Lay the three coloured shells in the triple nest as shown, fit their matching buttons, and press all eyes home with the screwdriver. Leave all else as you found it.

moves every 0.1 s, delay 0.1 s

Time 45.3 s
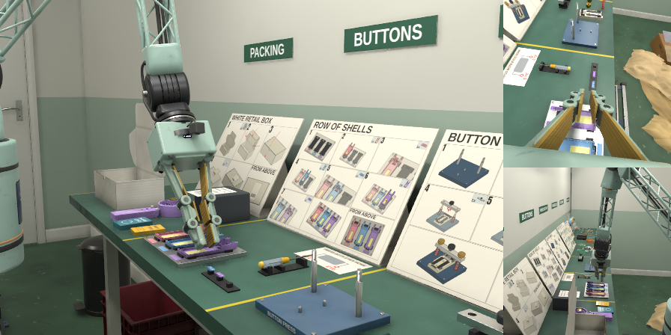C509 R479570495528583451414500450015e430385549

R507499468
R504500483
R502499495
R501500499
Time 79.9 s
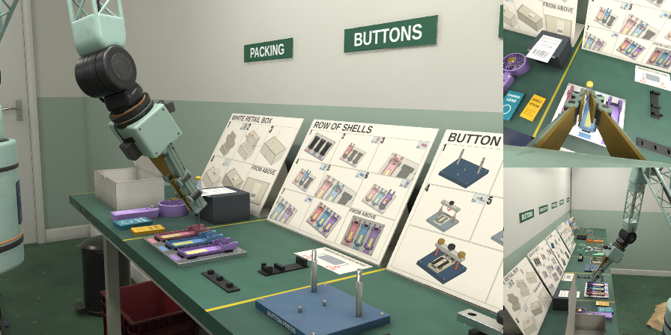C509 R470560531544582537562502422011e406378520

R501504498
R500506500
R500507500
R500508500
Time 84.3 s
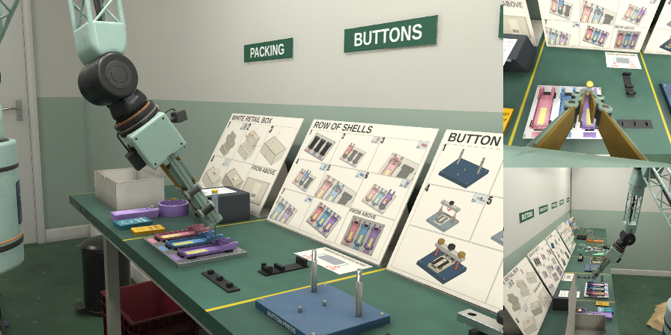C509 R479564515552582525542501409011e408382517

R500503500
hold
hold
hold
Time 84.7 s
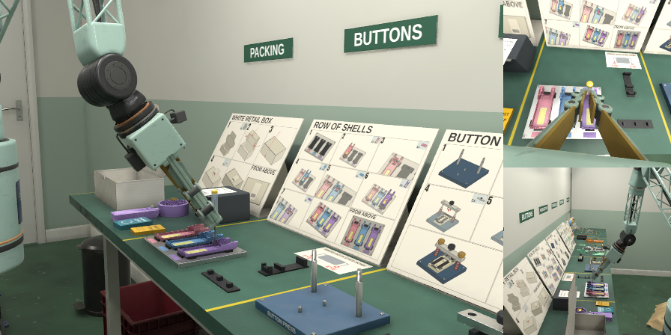C509 R479564515552581525542501409011e408382516

R500500500
R501496499
R504496494
R507497488
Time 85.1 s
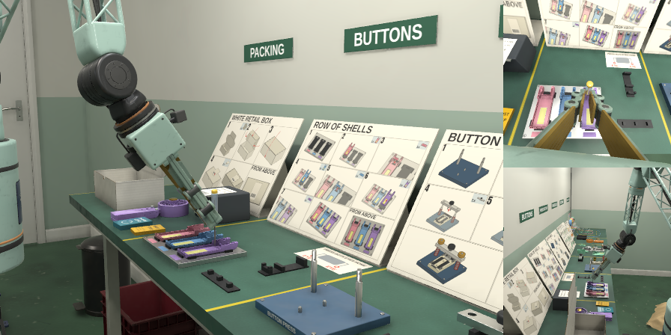C509 R479563515552582525542501409011e407382517

R507500487
R505500491
R503501496
R501502499
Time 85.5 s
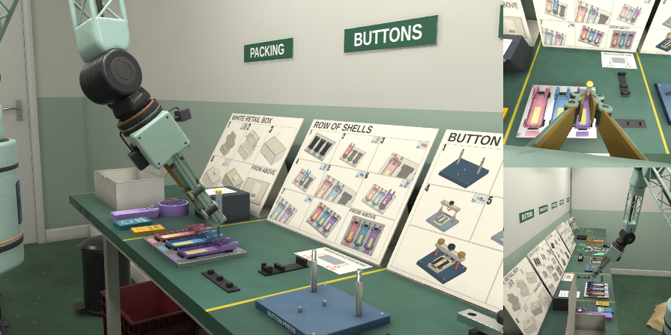C509 R482563510552582525542502409011e407383515

R500503501
R500503501
R500503500
hold
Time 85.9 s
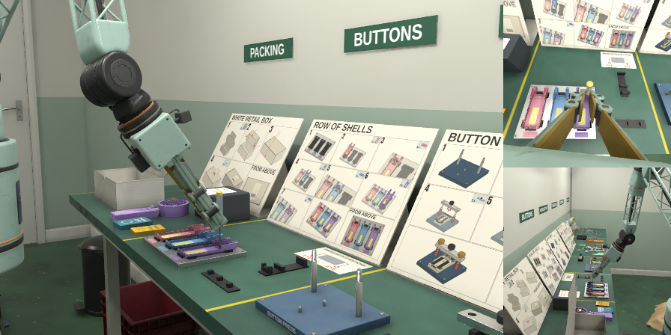C509 R482564510552582525542501409011e408383515

R500503500
hold
R500503500
hold
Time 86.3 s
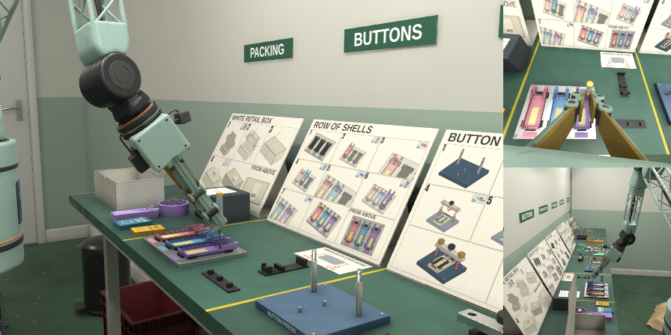C509 R482564510552581525542501409011e408384514

hold
R500499500
R500493500
R500483500
R500477500500501500500
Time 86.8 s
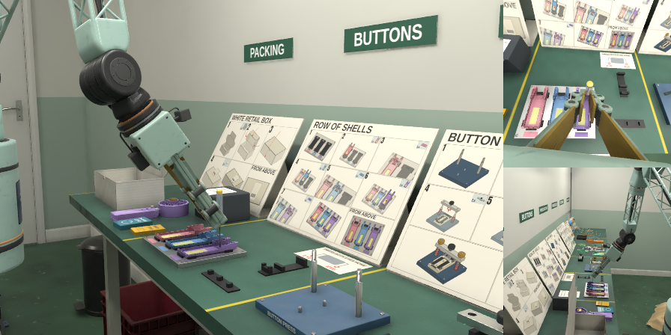C509 R482562510552582525541501409011e407383515

R501482500502502501500
R503493499504504502500
R507501496509509505500
R509503495514515507500
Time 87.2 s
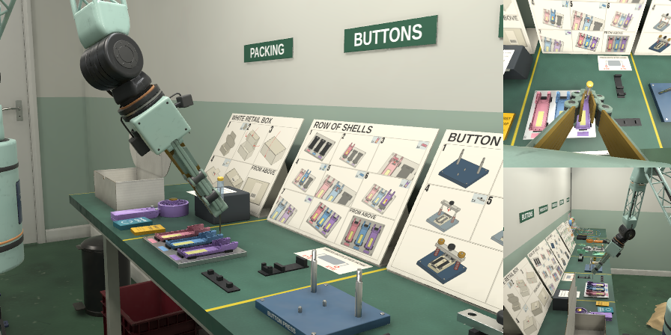C509 R483556510551582525537506407011e404378518

R510504494518519508500
R511505494519521508500
R512505493519521508500
R513505493519522509500
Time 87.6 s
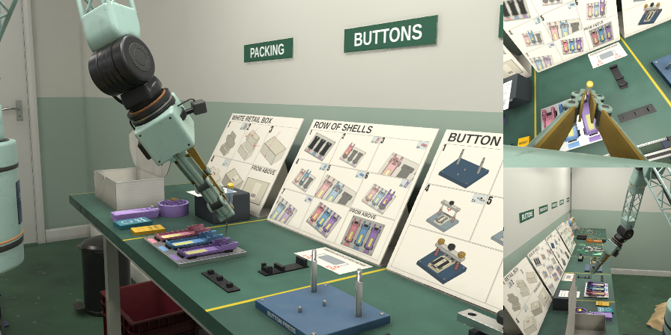C509 R487558507549581532507533406011e406382514

R513505492521524510500
R513505492522525510500
R514506491523526511500
R515506491524528511500
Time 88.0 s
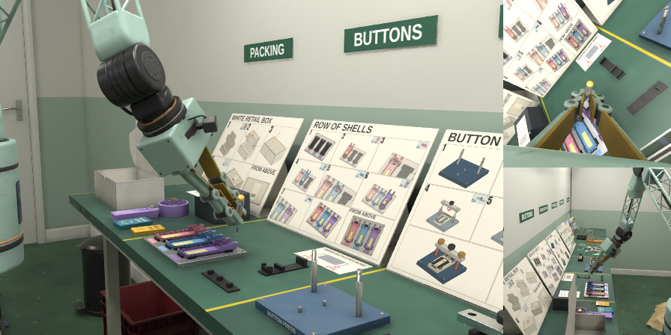C509 R493560504548578540469558424011e409390509

R516506491525529512500
R517506491526530511500
R517507490527531512500
R517507489528532512500
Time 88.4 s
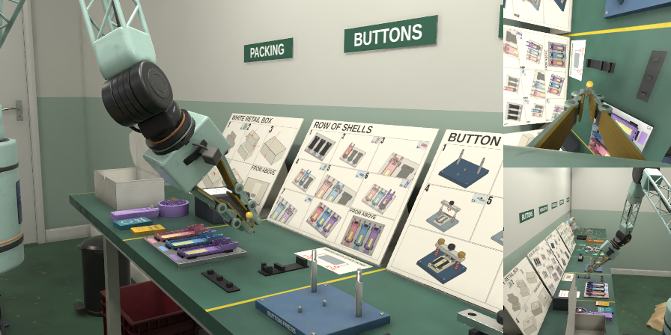C509 R500563500551572547432568471011e412399502

R518507489529533513500
R518507490528533513500
R518507490528533513500
R518507489528534513500
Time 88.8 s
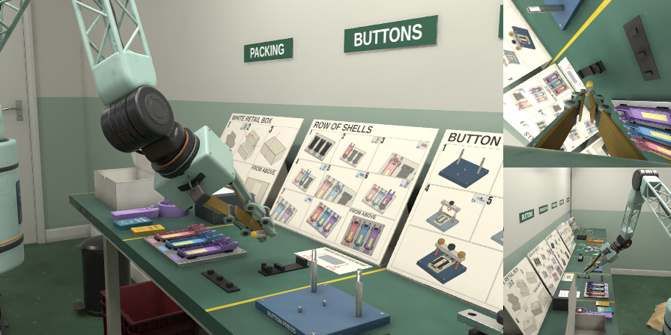C509 R507566496559564549420550532011e414409496

R518507489528533513500
R517506490526531512500
R514506492521526510500
R509504494514519507500
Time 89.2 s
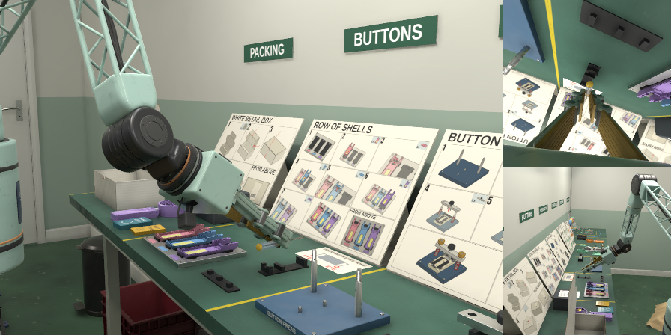C509 R515569492568558544439512579011e417415494

R505503497508511504500
R502503499
R501507500
R500511500
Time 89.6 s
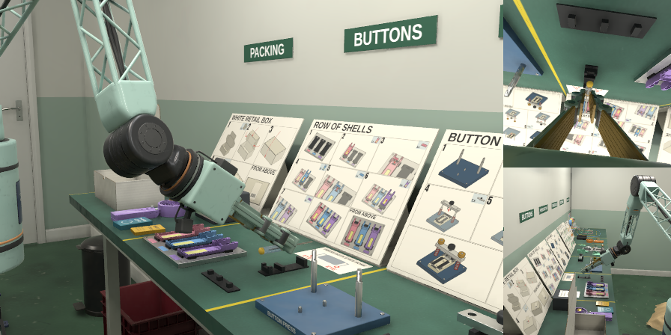C509 R517570491571558541450500587011e418417494

R500514500
R500514500500501500500
R499510500
R499506500
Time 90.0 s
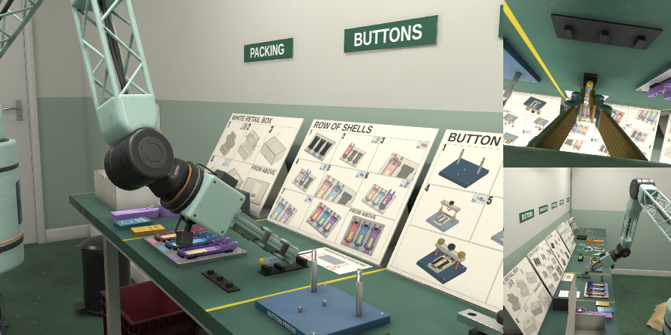C509 R517576490571557541451500587011e419421492

hold
R500501500
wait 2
R500500500500500500513
hold
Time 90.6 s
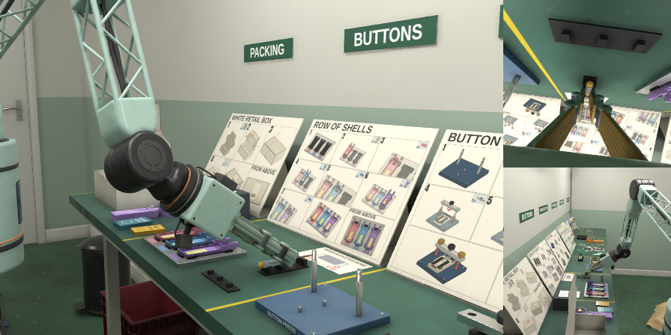C509 R517577490571558540451500587011e420422492

hold
hold
hold
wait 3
R500497500
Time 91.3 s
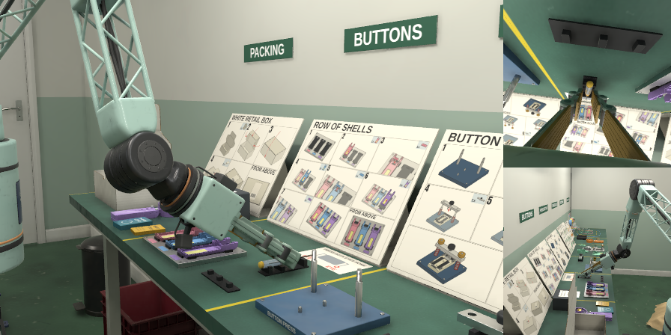C509 R516577490571558540451500587024e419422492

R500492500
R500484500
R498477499500500500540
R494473496500499500540
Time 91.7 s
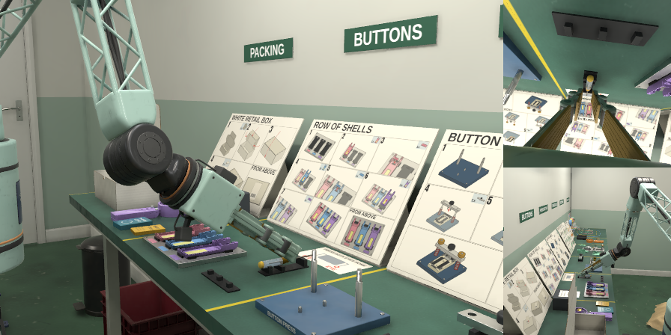C509 R516572490571558540451500587024e419419493

R488472493500499500540
R482467490500500500540
R478462488501500500540
R479463487
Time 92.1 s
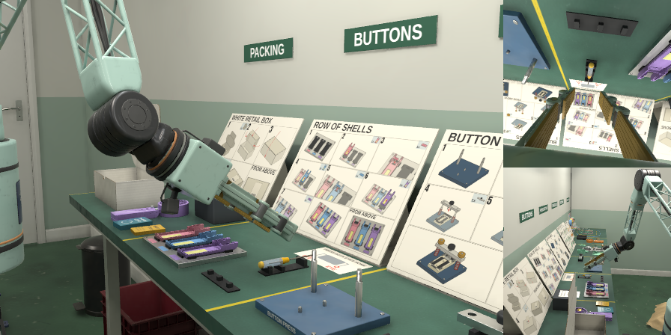C509 R510559487572558539452501587071e412408494

R482469489
R488479493
R494489496
hold
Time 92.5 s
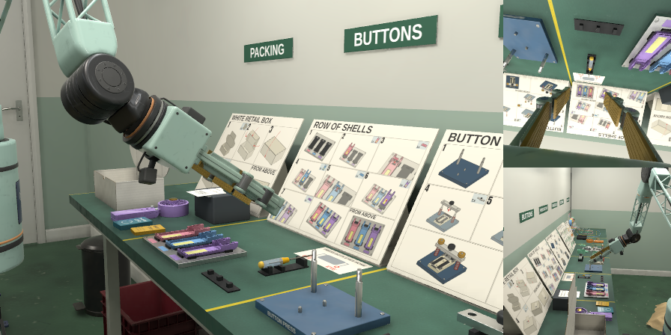C509 R504547483572558540451500587090e403398495

R500499500500499500500
hold
hold
hold
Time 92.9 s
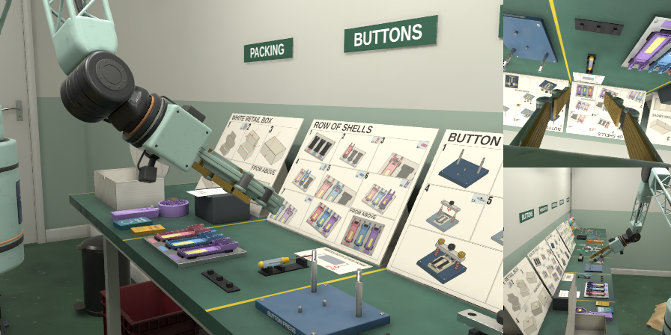C509 R504547483571558540451500587090e403397495

hold
hold
hold
hold
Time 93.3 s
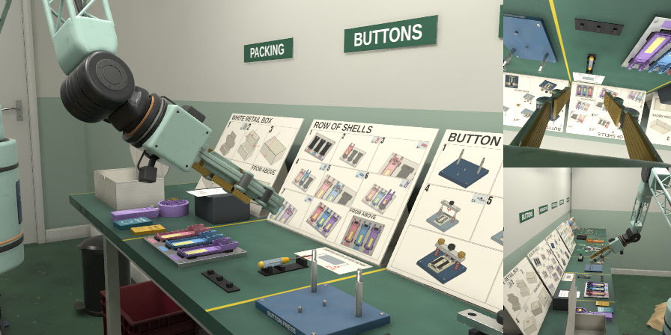C509 R504547483571558540451500587090e403397495

hold
hold
hold
hold
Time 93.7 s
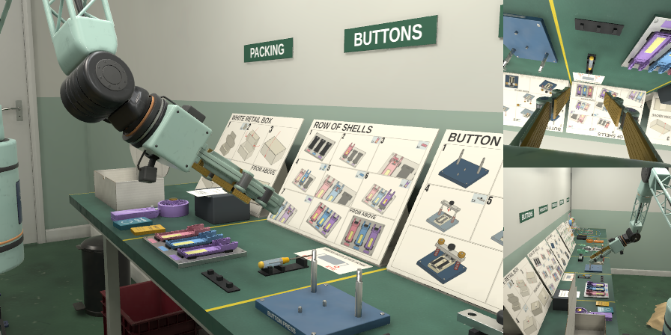C509 R504547483571558540451500587090e403397495

done
